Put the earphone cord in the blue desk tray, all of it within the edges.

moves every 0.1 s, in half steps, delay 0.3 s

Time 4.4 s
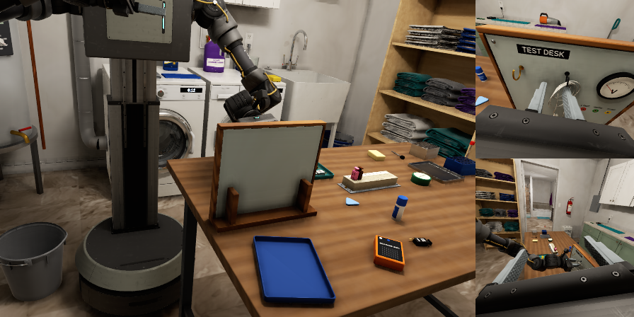C523 R451500499599507509511468406110e336523459 L534581457545531416411513456031e534571574

hold
hold
hold
hold
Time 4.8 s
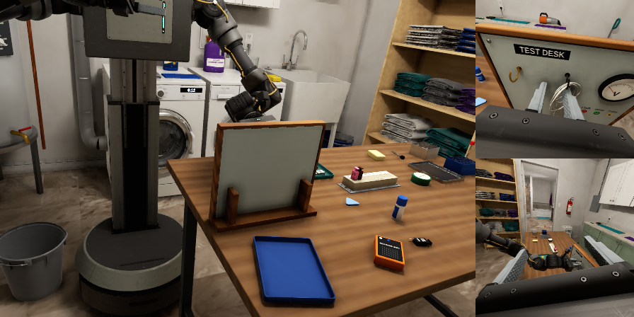C523 R451500499599507510511468406110e336523459 L535581456545531416411513457031e534571573

Le527474492
Le548448480
L502498500e555432474
Le550430471
Le544430469
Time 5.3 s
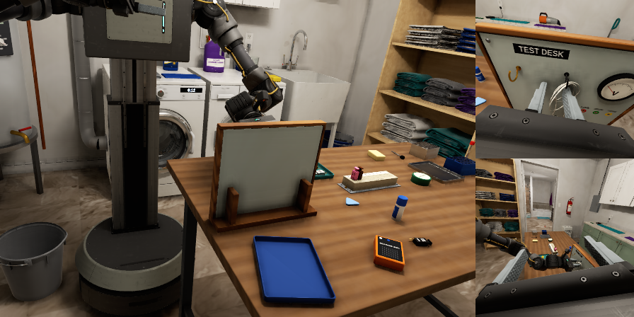C523 R451500499599507510511468406110e336523459 L534581456545531416411513457031e535570572

Le538432468
Le532430467
Le529430466
Le523430464
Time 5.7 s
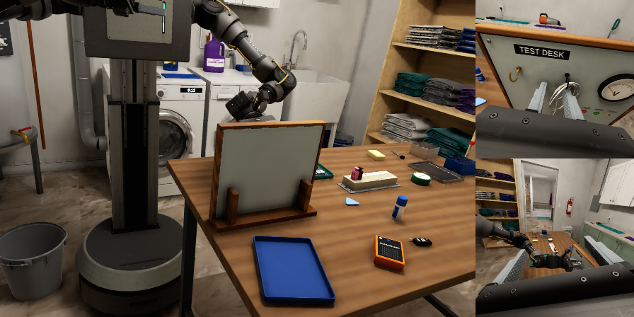C523 R451500499599507509511468406110e336523459 L535581456545530416411513456031e545557567

Le517432463
Le513430462
Le507432461
Le504434464
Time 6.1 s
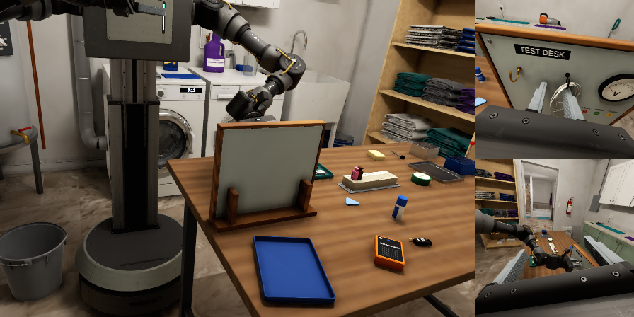C523 R451500499599507509511468406110e336523459 L535581456545530416411513456031e551540558

Le498430456
Le495430460
Le491432461
Le485434458
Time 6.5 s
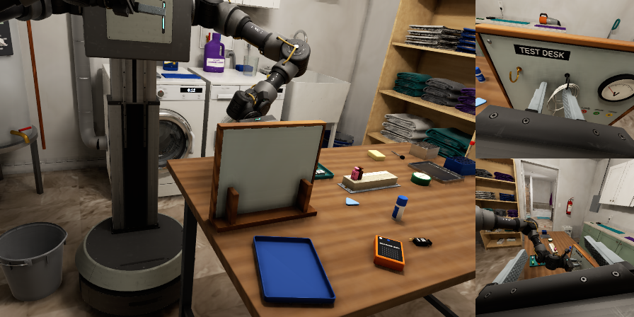C523 R451500499599507509511468406110e336523459 L535581456545530416411513457031e552527551

Le481436459
Le482446465
hold
L500500502502500500500
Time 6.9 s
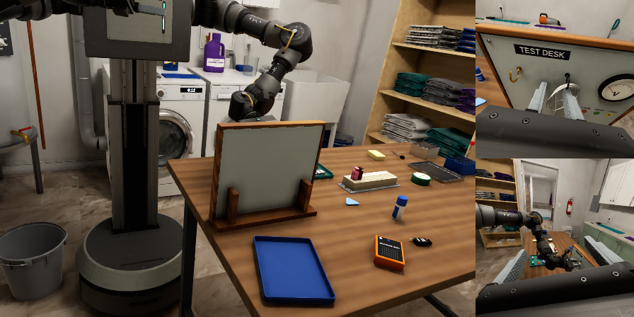C523 R451500499599507509511468406110e336523459 L535581456545530416411513457031e550514542

hold
L502500500
hold
hold
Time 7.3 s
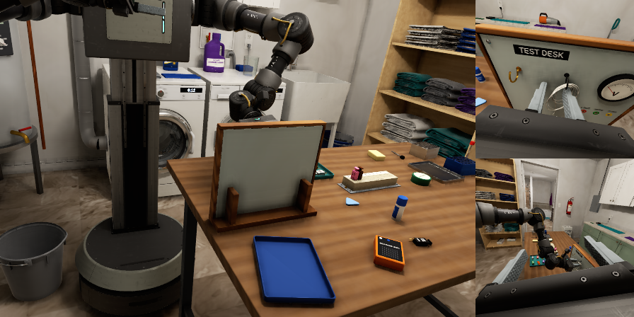C523 R451500499599507510511468406110e336523459 L535581456545531416411513457031e548510540

L500500500500500500497
hold
L500500502500500500497
hold
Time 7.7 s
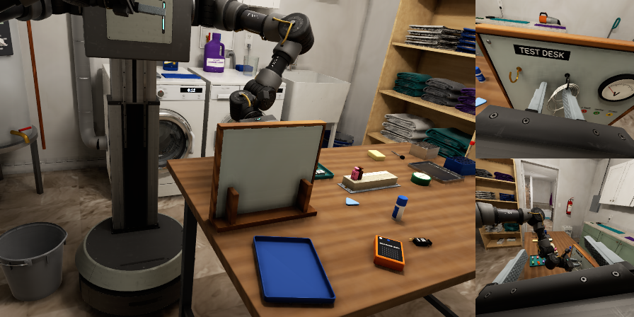C523 R451500499599507510511468406110e336523459 L535581456545531416411513457029e549511540

L500500500500500500497
hold
L500500500500500500497
hold
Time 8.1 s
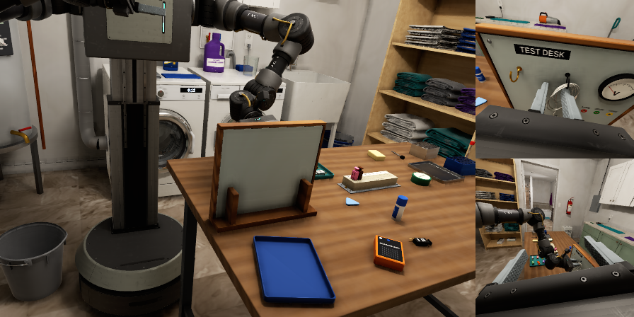C523 R451500499599507510511468406110e336523459 L535581456545531416411513457023e549511540

L500498500500500500497
L500498500
L500500500500500500497
hold
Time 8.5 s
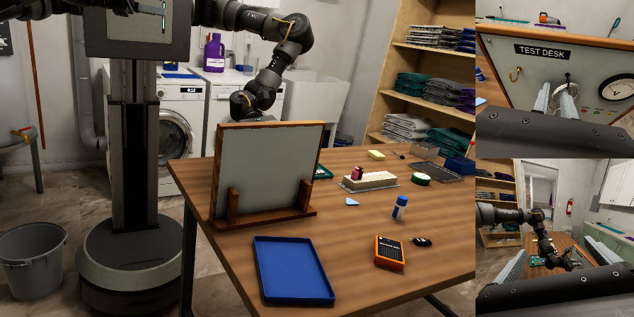C523 R451500499599507510511468406110e336523459 L535581456545531416411513457017e549511540

L500500500500500500497
hold
L500498500500500500497
hold
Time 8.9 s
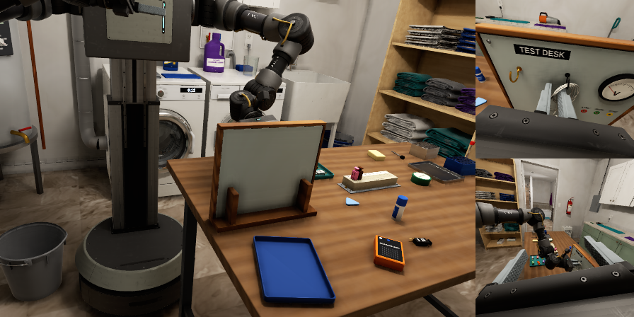C523 R451500499599507510511468406110e336523459 L535581456545531416411513457011e549511540

L500500500500500500497
hold
L498500501502500500500
L498496501510500502500
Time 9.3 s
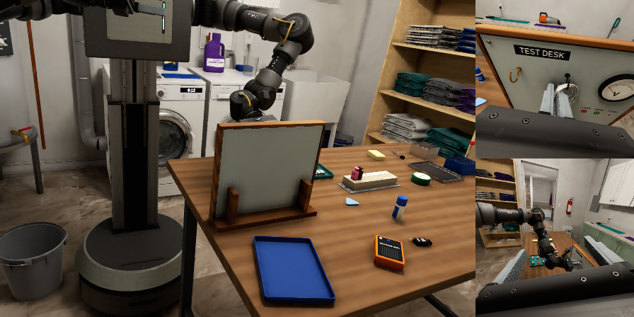C523 R451500499599507510511468406110e336523459 L535581456545531416411513457001e549511540

L498494501517502506500
L500488502522502509500
L500486502526502510500
L501484504530502511500
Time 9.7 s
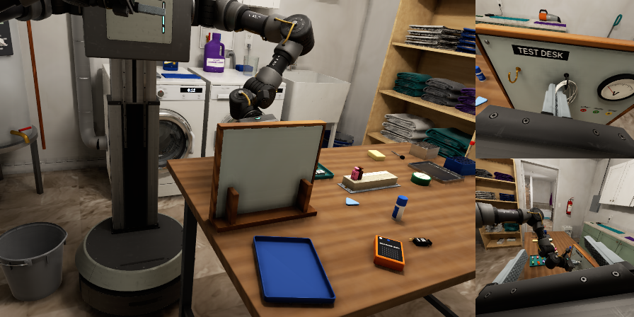C523 R451500499599507510511468406110e336523459 L534581456545535418411514457001e550512542

L499482504532502512500
L499478504534502514500
L496482507536502514500
L495486513540502515500
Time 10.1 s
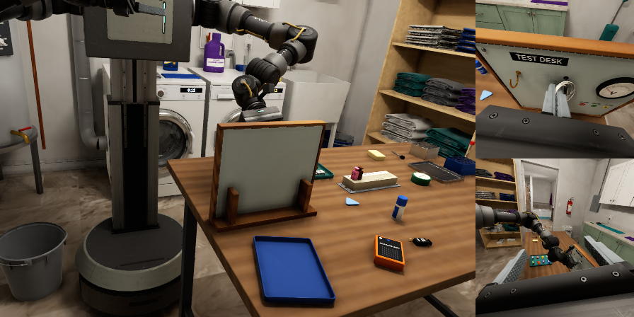C523 R451500499599507510511468406110e336523459 L534578457539554426409514462001e555519552

L492486515542504514500
L493482513542504514500
L493480511542506514500e473432457
Re498500500 L492478506540506515500e473422457
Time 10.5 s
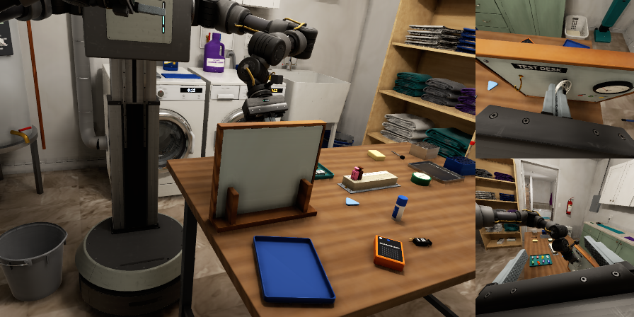C523 R451500499599507509511468406110e336523459 L534575459532572438407513466001e554516548

Re498500500 L490476498534504512500e467424457
L480478489526504510500e462440458
L467486484517502506500e459454457
L454490485509502504500e462464462
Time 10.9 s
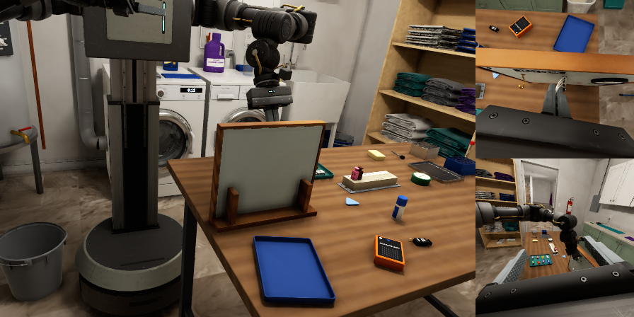C523 R451500499599507510511468406110e336523459 L532572460522588458404511473001e550504541

L449490500e471462475
L453484518502500500500e484460490
L463484528e490458498
L473486529e494464501
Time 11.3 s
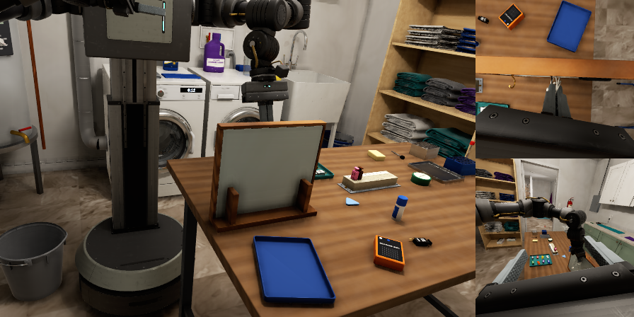C523 R451500499599507509511468406110e336523459 L526569458517593468403510476001e543495533

L486494517e498480501
L494498507e500490502
Le500498500
hold
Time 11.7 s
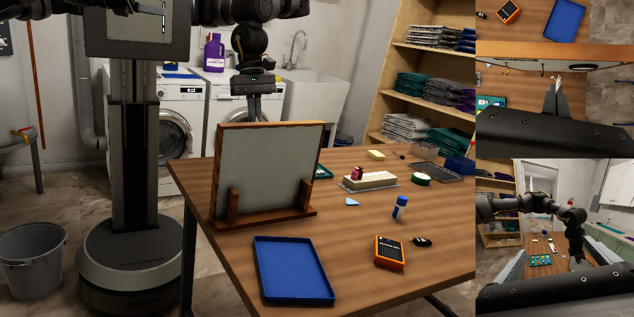C523 R451500499599507510511468406110e336523459 L519566462518593468404510476001e540486532

hold
hold
hold
hold
